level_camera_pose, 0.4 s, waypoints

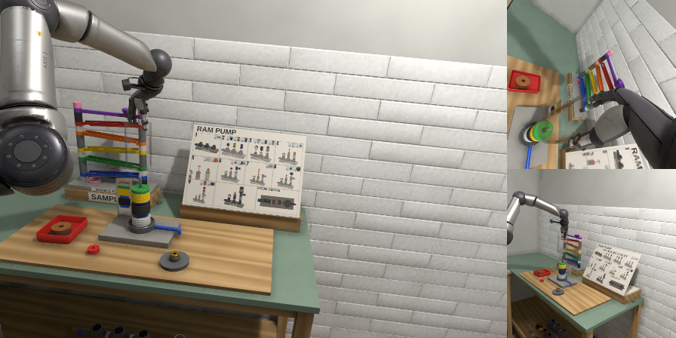R -313 234 944, 0 100 0, -67 0 74, 69, tips 12 1 105, 20 83 106, 6 82 105, -9 36 46. Base. Camera 611, 3 34 94, 100 -9 0
R422558486500600500433500574069t500500500i500500500m500500500r500500500 B500500500

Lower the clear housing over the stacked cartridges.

R422567486499600500433499574054t501514501i500494501m500493500
